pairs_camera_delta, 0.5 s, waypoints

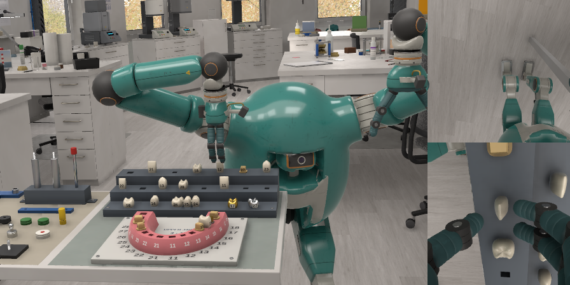R 14 30 1624, 6 94 32, -13 33 -94, 27, tips 0 -23 146, 12 21 147, -12 21 146. L 439 -32 1411, 4 97 22, -100 5 -2, 126, tips 0 75 145, 12 -74 147, -12 -74 147. Base. Camera 510, -4 -97 -22

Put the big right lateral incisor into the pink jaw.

R: position x=+2 y=+28 z=+7 rotation rx=+0.1 ry=+0.0 rz=+0.0 grip=-14 thumb thumb_x=+0 thumb_y=+7 thumb_z=-2 index index_x=+0 index_y=-5 index_z=-1 middle middle_x=+0 middle_y=-5 middle_z=-1 | L: position x=+0 y=+0 z=-1 rotation rx=+0.0 ry=-0.1 rz=-0.1 | base forward=+0 left=+0 turn_left=+0.0
